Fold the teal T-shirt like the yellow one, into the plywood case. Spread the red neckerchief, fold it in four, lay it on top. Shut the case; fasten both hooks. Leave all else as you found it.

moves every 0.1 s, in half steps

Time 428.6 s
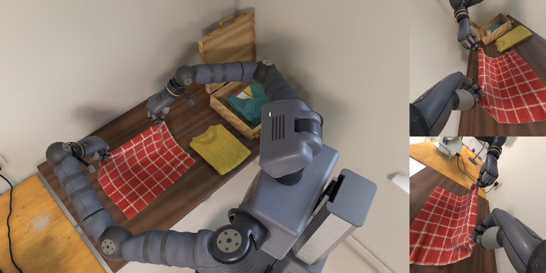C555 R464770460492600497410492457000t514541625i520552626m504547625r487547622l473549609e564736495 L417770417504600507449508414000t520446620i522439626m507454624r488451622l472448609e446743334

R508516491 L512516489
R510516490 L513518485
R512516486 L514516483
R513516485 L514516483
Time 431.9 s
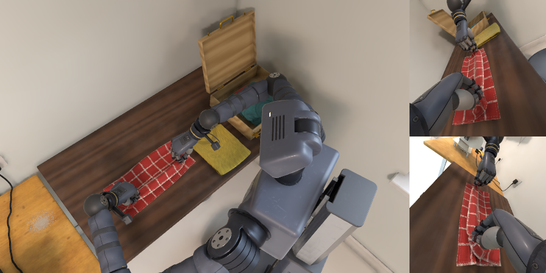C555 R486801436492600497410492457000t514541625i520552626m504547625r487547622l473549609e577751493 L442801391504600507449509414000t520446620i522439626m507454624r488451622l472448609e457762297

R500500500
R504506498 L502506497
R506512495 L503512495
R507514493 L506514492
R507516493 L506516492
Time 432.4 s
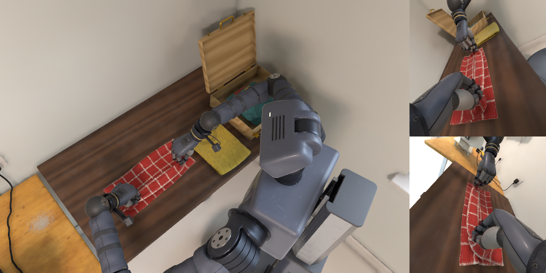C555 R487803435492600497410492457000t514541625i520552626m504547625r487547622l473549609e578752492 L443803390504600507449509414000t520446620i522439626m507454624r488451622l472448609e458763296

R508518491 L507518490
R508518491 L508518491
R507516493 L506516492
R506514495 L505512493
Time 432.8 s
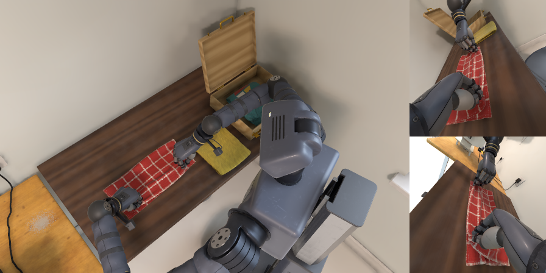C555 R488807433492600497410491457000t514541625i520552626m504547625r487547622l473549609e579754492 L444807388504600507449509414000t520446620i522439626m507454624r488451622l472448609e460764294

L502506497
hold
hold
R502500501t502515494i500491496m501498498r500502500l499502501 L498500499t500480487i498519492m498505496r500497500l500498501
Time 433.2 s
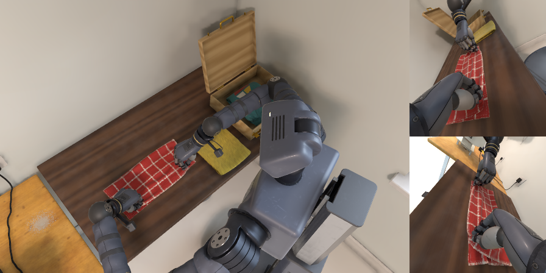C555 R489808433492600497410492457000t514541625i520552626m504547625r487547622l473549609e579754491 L444808388504600507449509414000t520446620i522439626m507454624r488451622l472448609e460764294

R503500502t501501498i501506501m500509500r500508500l497510502 L498500496t497501498i499506497m498492500r500492500l499491502
R505498503t501484500i501516501m500520501r498526502l498519501 L496500495t496527504i500492499m499477502r500482500l499482501
R505498503t500478500i500519500m500523501r499524500l500521500 L496500495t497534505i499487500m499471504r500480500l500480500
R506498502t500479501i500517500m500515500r501517500 L497500493t496537504i500488501m500473502r500486500l501488499
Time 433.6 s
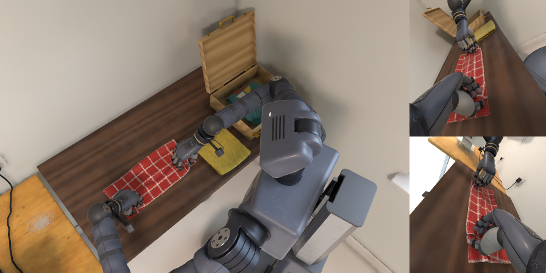C555 R490807434492600497410492457027t515526624i521568627m504568626r486570623l471569610e580754492 L444808387504600507449509414025t516470624i522430625m504431626r488432622l472429610e460764293

R506500502i500510498m500510499r502507498l501508499 L497498493t499519501i499493501m500488500r500490500l501492499
R505500503t500496500i500504499l501506499 L498498496t500506500m500497500l501495499
R505500503l501504499 L498500496t500499500
R505498503r500501500 L498500496
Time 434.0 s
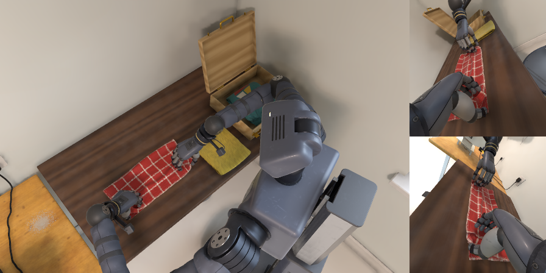C555 R491807434492600497410492457040t515519624i521574625m504574625r488575621l472576609e582753492 L443808385504600507449508414041t515482624i521426626m504425625r488425622l473423609e460763292

R506498502 L498500496m500501500
R504500501 L496498495
R504500501 L496498495
R505500503 L498500496
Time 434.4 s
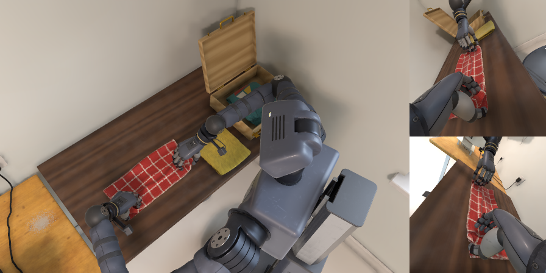C555 R492807435492600497410492457041t515519624i521574625m504575625r488575621l472577609e583753492 L442807384504600507449509414040t515481624i521426626m504425625r488425622l473423609e460763292

R505498503 L498500496
R506498502 L496500495
R506500502 L496500495
hold
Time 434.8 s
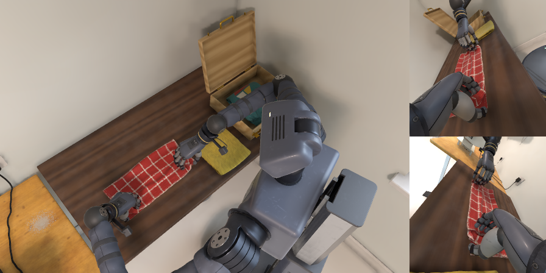C555 R493807435492600497410491457041t515519624i521574625m504575625r488575621l472577609e584752493 L442807383504600507449509414040t515481624i521426626m504425625r488425622l473423609e460763291

hold
hold
R500490500 L501490498e495490494
R502482501e498486506 L500480497
R502476501 L500474497
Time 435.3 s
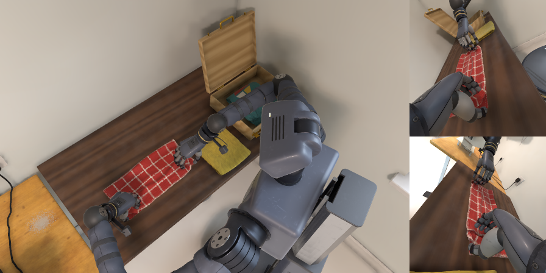C555 R493805435492600497410492457041t515519624i521574625m504575625r488575621l472577609e584751493 L442805383504600507449508414040t515481624i521426626m504425625r488425622l473423609e459761290

R502472501 L501472498
R502468501 L498470499
R502466501 L498468499
R502470501 L500468497
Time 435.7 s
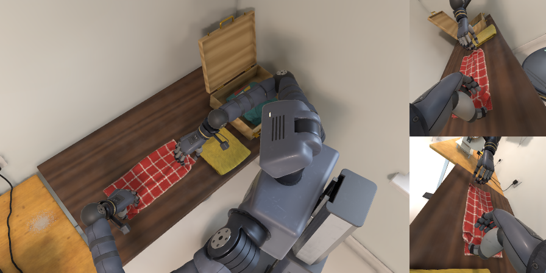C555 R494799436492600497410492457041t515519624i521574625m504575625r488575621l472577609e584748494 L441799383504600507449508414040t515481624i521426626m504425625r488425622l473423609e458759290

R503472500 L500470497
R503474500 L500474497
R502478501 L501478498
R500488500 L500488500
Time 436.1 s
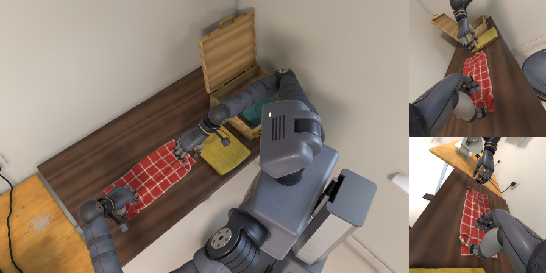C555 R494793436492600497410491457041t515519624i521574625m504575625r488575621l472577609e584746495 L441793382504600507449509414040t515481624i521426626m504425625r488425622l473423609e458757289

hold
hold
hold
R496500495t500498500i500502500m500502500r500502500l500502500 L495500511t500502500i500498500m500498500r500498500l500498500
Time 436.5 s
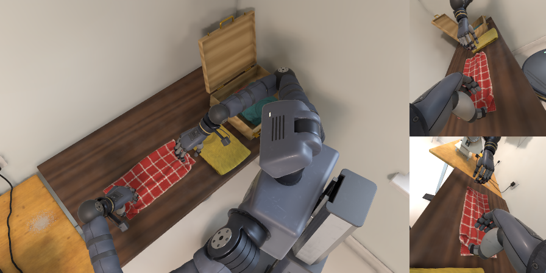C555 R494793435492600497410492457041t515519624i521574625m504575625r488575621l472577609e584745495 L441793382504600507449508414040t515481624i521426626m504425625r488425622l473423609e457757289

R491500489501498498500 L491500523499502502500
R485500487501496498500 L489500529499504502500
R485500487501494498500 L487500532499504502500
R485500483501494498500 L488500535499504502500
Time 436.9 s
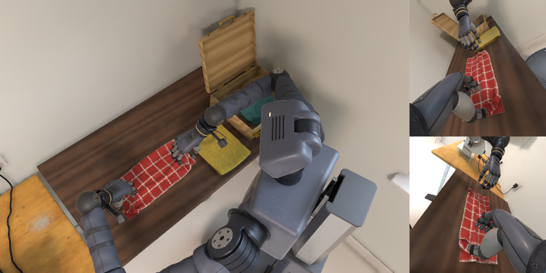C555 R491793432494600497412493454044t515517624i521576625m504576625r488577621l472578609e579747495 L438793389503600506447507416044t515483624i521424626m504424625r487423622l473421609e455758296

R484502481501494498500 L489500536499506502500
R482502480502494497500 L488500538499506502500
R479502481501496496500 L489500541497504500500
R479502481500496497500 L491500545497504500500
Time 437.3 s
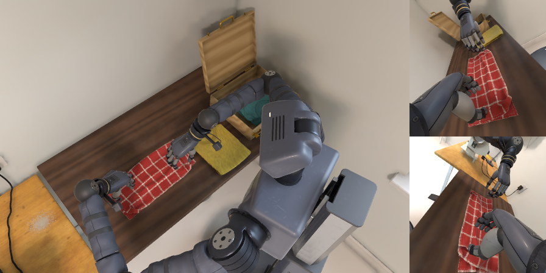C555 R487793428496600498413496451044t515517624i521576625m504576625r488577621l472578609e572748493 L436793398503600504444506418044t515483624i521424626m504423625r487423622l473421609e452759307

R479502478501494498500 L494500544499506502500
R479502478501494498500 L496500544499506502500
R479502478501494498500 L496502544499506502500
R476502478501494498500 L499502543499506502500
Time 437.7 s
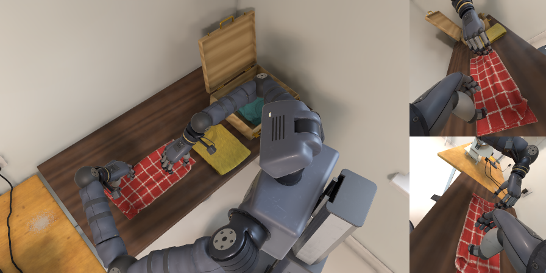C555 R482794423498600499416498446044t515517624i521576625m504576625r488577621l472578609e564750491 L435793408503600503440504420044t515483624i521424626m504423625r487423622l473421609e451758318

R476504478501494498500 L502502543499506502500
R476506478501496498500 L506502541498506503500
R474506477501496498500 L510504538498506503500
R471506475500494500500e463502484 L514504536499506502500
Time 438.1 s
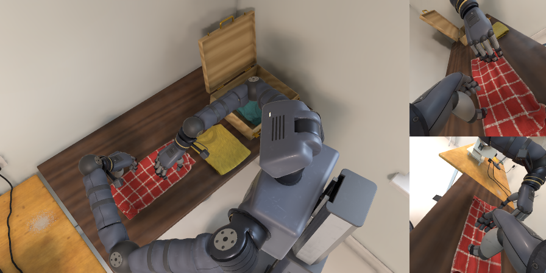C555 R477795418500600499418499443044t515517624i521576625m504576625r488577621l472578609e556751487 L436794417501600501436502423044t515483624i521424626m504423625r487423622l473421609e450757328

R469508474500494500500e463500484 L516504536
R471512475 L520508538499504502500
R474514477501496498500 L525510542499506502500
R477516481 L529512542499506502500
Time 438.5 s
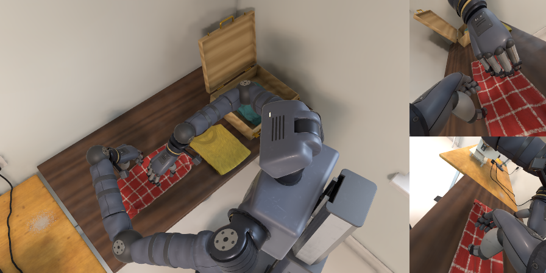C555 R470798413501600500420500440044t515517624i521576625m504576625r488577621l472578609e548752483 L441796425501600500433501426044t515483624i521424626m504423625r487423622l473421609e452757337

R481516485502498501500 L530514541499506502500
R486516488502498501500 L526518533
R491516492500498500500 L521518526500504500500
R496518495 L515520517
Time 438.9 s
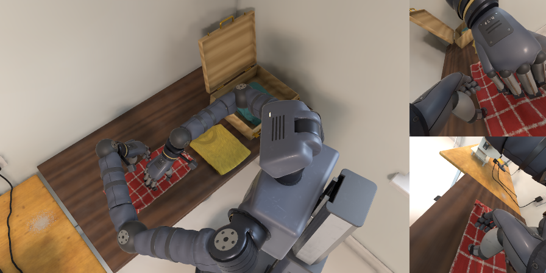C555 R468802411500600500421501439044t515517624i521576625m504576625r488577621l472578609e544754480 L446800432500600500430500428044t515483624i521424626m504423625r487423622l473421609e454758344

R500518500 L508520510
R500520500 L503524502
R500520500 L500526500
R500520500 L500526500
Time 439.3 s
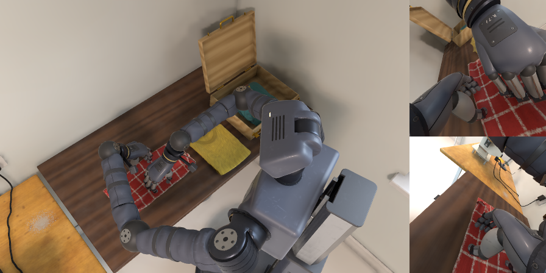C555 R467806411500600500421500439044t515517624i521576625m504576625r488577621l472578609e545756479 L447805433500600500430500428044t515483624i521424626m504423625r487423622l473421609e456760345

R500518500 L500524500e501502498
L501514498
hold
hold
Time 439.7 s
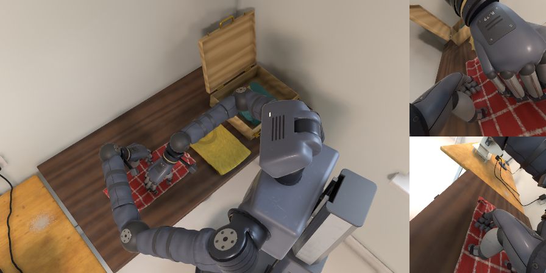C555 R467808411500600500421500439044t515517624i521576625m504576625r488577621l472578609e545757479 L447808433500600500430500428044t515483624i521424626m504423625r487423622l473421609e456761345

hold
R500500500
R500504500 L500502500
R500506500 L500504500
R500506500 L500506500
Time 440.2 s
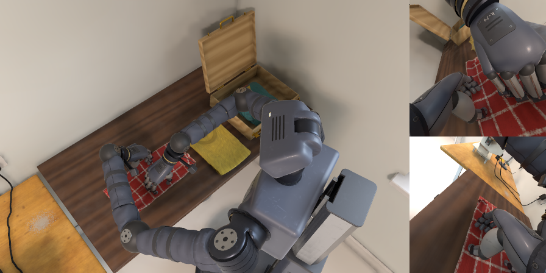C555 R467809411500600500421500439044t515517624i521576625m504576625r488577621l472578609e546757479 L447808433500600500430500428044t515483624i521424626m504423625r487423622l473421609e456761345

R501508498 L500506500
R501508498 L500506500
R500506500 L500506500
L500506500
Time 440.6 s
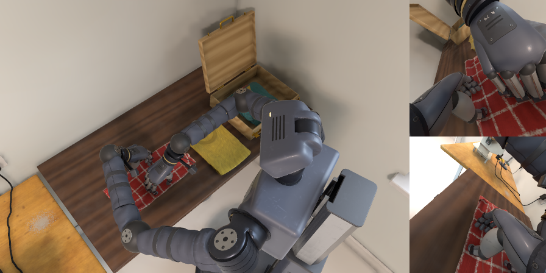C555 R467810411500600500421500439044t515517624i521576625m504576625r488577621l472578609e546758479 L447810433500600500431500428044t515483624i521424626m504424625r487423622l473421609e456761345

R502506501 L500508500
hold
R502508501 L500510500i500499500
hold
Ri500501500m501500500
R500510500 L498508499i500498500
Lt501499500
Rt500501500
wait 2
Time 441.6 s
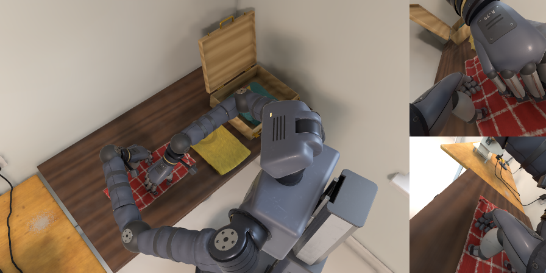C555 R467810410500600500421500439044t515517624i521576625m504576625r488577621l472578609e546758479 L447810433500600500431500428044t515483624i521424625m504424625r487423622l473421609e456761345

Rt500505500i500496500m500495500r500495500l500494500 L500508500t500495500i500504500m500505500r500506500l500505500
R502508501
Ri500496500 Li500505500l500505500
Rt500504500i500495500m499495500r500495500l500495500 Lt500496500i500505500m500505500r500506500l500505500
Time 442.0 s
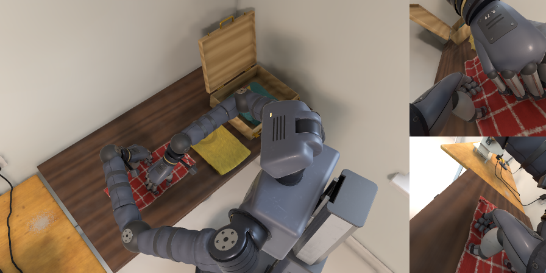C555 R468810410500600500421500439038t514519624i521573625m504572625r488572621l472573609e546758479 L447810433500600500431500428037t515480624i521428625m504428625r487429622l473426609e456761345

Rt500504500l500495500 Lt500496500r500506500l500505500
Rt501505500i500496500m500495500r500496500l500495500 Lt500496500i500505500m500505500r500506500l500505500
Ri500495500m500495500r500496500l500495500 Lt500495500i500505500m500505500r500506500l500505500
Rt501505500m500495500r500496500l500495500 Lt500495500m500505500r500506500l500505500
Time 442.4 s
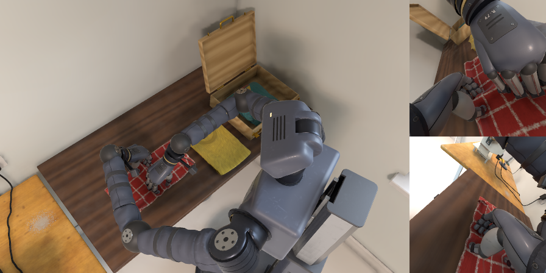C555 R468810410500600500421500439029t515522624i521567625m504566625r488567621l472566609e546758479 L447810433500600500431500428028t515477624i521433625m504434625r487437622l472433609e456761345

Rt500505500i500495500m500495500r500496500l501495500 Lt500495500i500505500m500505500r500506500l500505500
Rt500505500i500495500m500495500r500496500l501495500 Lt500495500i500505500m500505500r500506500l500505500
Rt500506500i500495500m500495500r500496500l500495500 Lt500494500i500505500m500505500r500506500l500505500
Rt500506500i500495500m500495500r500496500l500495500 L498506499t500494500i500505500m500505500r500506500l500505500
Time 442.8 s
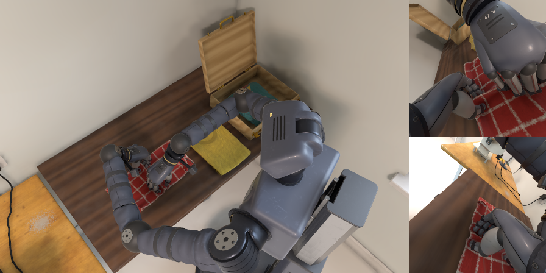C555 R468810410500600500421500439020t515527625i521562625m504560625r488562621l472560609e546758479 L447810433500600500431500428018t515472625i521439625m504440625r487444622l472439609e456761345

Rt500506500i500495500m500495500r500496500l500495500 L498508499t500494500i500505500m500505500r500506499l500505500
Rt500506500i500495500m500495500r500496500l500495500 Lt500494500i500505500m500505500r500506499l500505500
Rt500507500i500495500m500495500r500496500l500495500 Lt500493500i500505500m500505500r500506500l500505500
Rt501507500i500494500m500495500r500495500l500495500 L500508500t500493500i500506500m500505500l500505500
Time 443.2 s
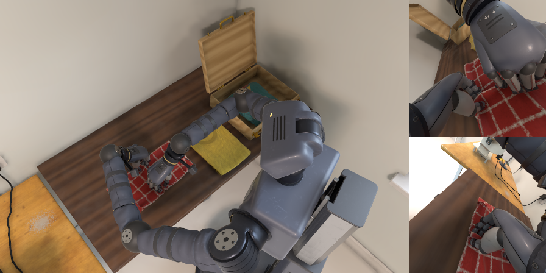C555 R468809410500600500421500439008t514532625i521557626m504554625r488557621l472554609e546758479 L447810433500600500431500428007t515467625i521444626m504446625r487452622l472445609e456761345

R499508502t501507500i500494500m500495500r500495500l500495500 Lt500492499i500506500m500505500l500505500
Rt501508500i500494500m500494500r500495500 L500508500t500497499i500506499m500505500l500505500
Rt501509499i500493498r500495500 Li500507499m500506500
Rt501508498i500495499m500497499r500494500 Lt501490498i500504499m500502499
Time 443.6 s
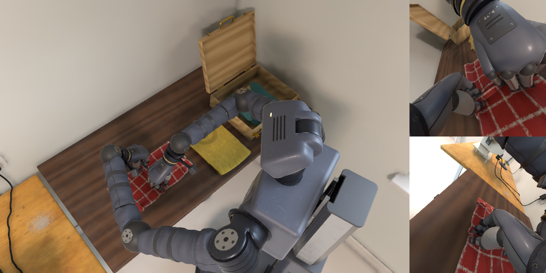C555 R467809411500600500421500439000t515535626i521552626m504550627r488550622l472550609e546758479 L447810433500600500431500428002t515467625i521449626m504451626r487453622l472451609e456761345

Rt502517494i499491497m501495497 L498506499t502481495i499507497m500503498
Rt503525491i499487495m501493496 Lt503472490i498511495m500504496
R502508501t503527489i499485494m501492496 L498508499t502473490i498512495m500506497
Li499512495m501506497
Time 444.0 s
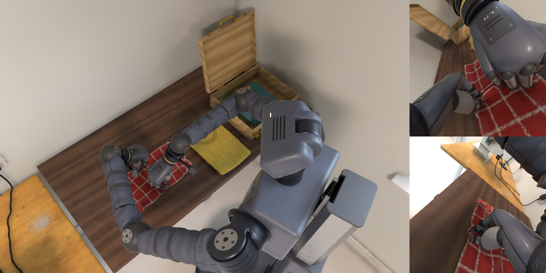C555 R467809411500600500421500439000t515537625i523551626m504550626r488547622l472550609e546758479 L447810433500600500430500428000t514464625i520450625m504451625r487453622l472451609e456761345

hold
R500508500i495488495
R500510500
hold
Lm500507497
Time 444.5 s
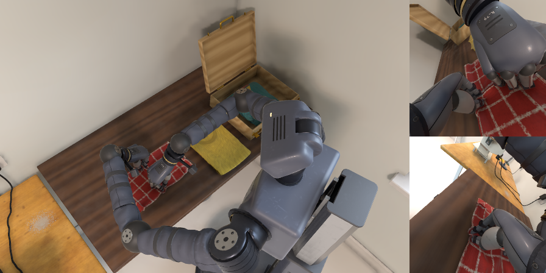C555 R467809411500600500421500439000t514538625i524550626m504550626r488547622l472550609e546758479 L447810433500600500431500428000t515462625i521449626m504450625r487453622l472451609e456761345

hold
hold
hold
hold
R502508501
hold
hold
R500510500
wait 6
R502502501 L498502499
R502496501 L498496499
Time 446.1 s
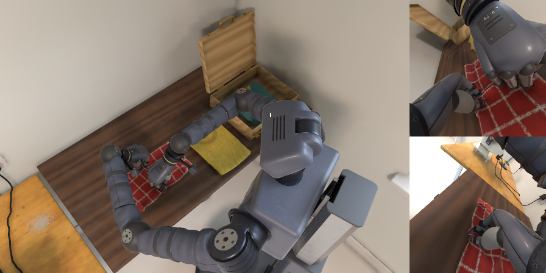C555 R468809411500600500421500439000t514538625i524550626m504550626r488547622l472549609e546758479 L447809433500600500430500428000t515462625i521449626m504451626r487453622l472451609e456761345

R500488500m501491496 L498488499
R500480500 L500478500
R500474500 L501474498t502474490
R500472500 L501474498499502502500
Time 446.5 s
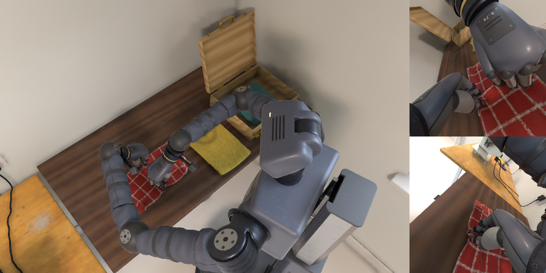C555 R468805411500600500421500439000t514538625i524550626m504549627r488547622l472549609e545756479 L447805433500600500430500428000t515462625i521448626m504451626r487453622l472451609e455760345

R500474500 L500474500
R500476500 L502474501i498515494
R499476502 L500474500
R499476502 L501476498
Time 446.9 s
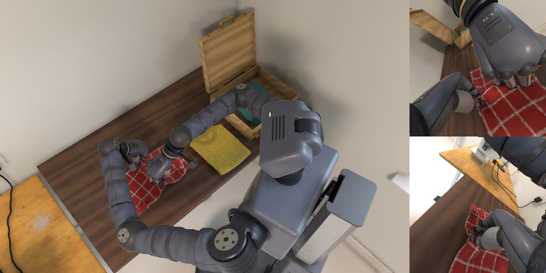C555 R467799411500600500421500439000t514538625i524550626m504549627r488547622l472549609e544754480 L447799433499600499430499429000t514461625i517447626m504451626r487453622l472451609e454758345

R500480500 L501482498i502516494
R500486500 L502486501m501507496
R500492500 L502490501
hold
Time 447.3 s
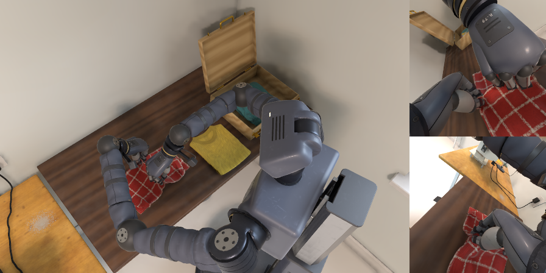C555 R467797411500600500421500439000t514538625i524550626m504549627r488547622l472549609e544752481 L447796433499600499430499429000t516461625i520448626m504452625r487453622l472451609e453757345

L500500500
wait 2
L500500500
hold
R500498500 L500498500
R500490500 L500490500
R500480500 L500482500
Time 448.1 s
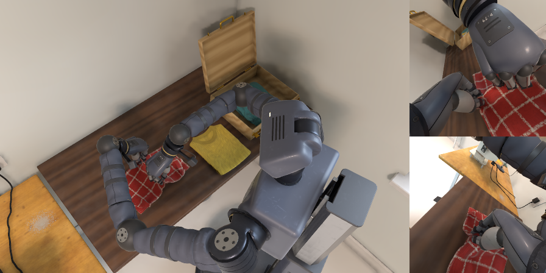C555 R467796411500600500421500439000t514538625i524550626m504549627r488547622l472549609e544752481 L447796433500600499430499429000t516461625i521448626m504452625r487453622l472451609e453756345

R500474500 L500474500
R500472500 L501470498
R498468499 L501468498
R498466499 L500466500
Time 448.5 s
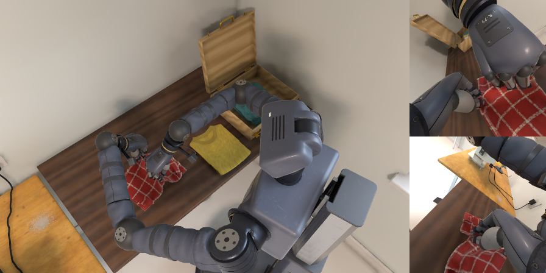C555 R467789411500600500421500439000t514538625i524550626m504549627r488547622l472549609e543749481 L447789433499600499430499429000t516461625i521448626m504452625r487453622l472451609e452754345

R501464498 L500464500
R501462498 L500462500
R500458500 L500460500
R500458500 L500458500
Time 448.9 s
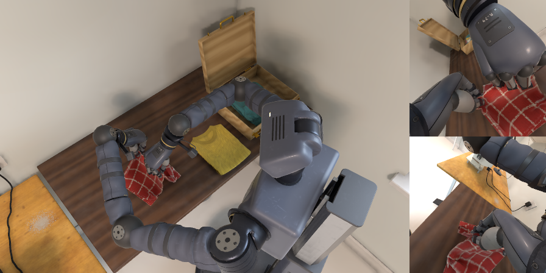C555 R467781411500600500421500439000t514538625i524550626m504549627r488547622l472549609e541745482 L447781433499600499430499429000t516461625i521448626m504452625r487453622l472451609e451751346

R500458500e489472502 L500458500501500498500
R500456500e491470503 L500456500
R500454500i496487495 L501456498
R500456500 L503456500
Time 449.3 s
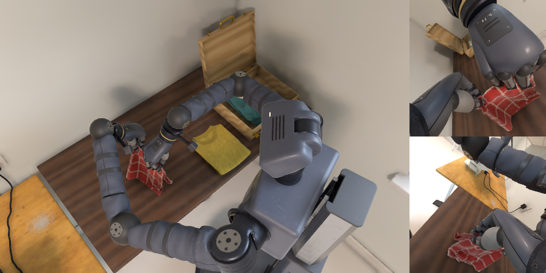C555 R467771411500600500421500439000t514538625i523550625m504549626r488547622l472549609e539739483 L447771433500600500430500429000t516461625i521448626m504452625r487453622l472451609e449747346

R503456500 L503456502
R505456503 L505456503e493472507
R507458505 L507458505
R507458505 L507460505
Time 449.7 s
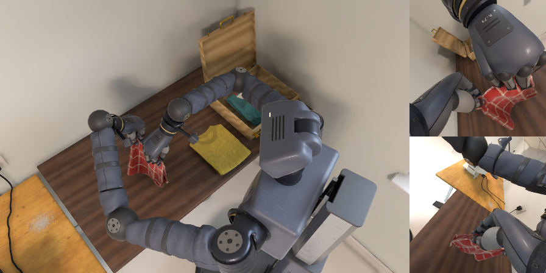C555 R468762411500600500421500439000t513538625i521550625m504549627r488547622l472549609e538735483 L448762433500600500430500429000t516461625i521448626m504452625r487453622l472451609e448741348

R508460506 L508460506
R510462507 L510462507
R509464508 L510464507
R509466508 L510466507
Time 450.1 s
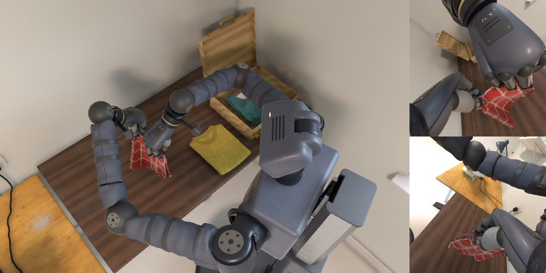C555 R470753413500600500421500439000t513538625i521550625m504549627r488547622l472549609e539730484 L450753435500600500430500429000t516461625i521448626m504452625r487453622l472451609e448737351

R507468507 L510468507
R508472506 L508472506
R508476506 L507474505
R507478505 L507480505
